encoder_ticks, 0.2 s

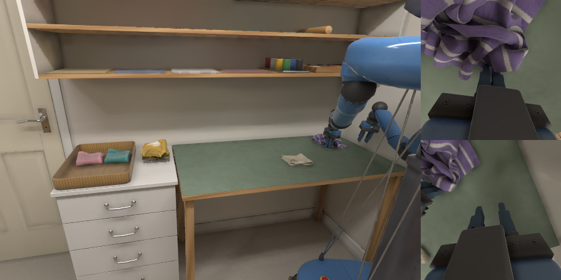R joints -3 21 105 2 -112 11, 573 -179 99, 24 5 -97, -11 -99 -8, 32. L joints -23 50 38 -1 -87 -37, 658 -19 15, 3 1 -100, -86 -51 -3, 8. Torso joints 623. Base. Camera -848 753 620, 93 2 -36, 3 -100 2
2011,2283,3242,2076,777,2178,32,1791,2622,2480,2034,1056,1628,8,623,0,0,2048

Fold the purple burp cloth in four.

2011,2283,3242,2076,776,2178,32,1794,2599,2538,2030,1020,1622,6,623,0,0,2048
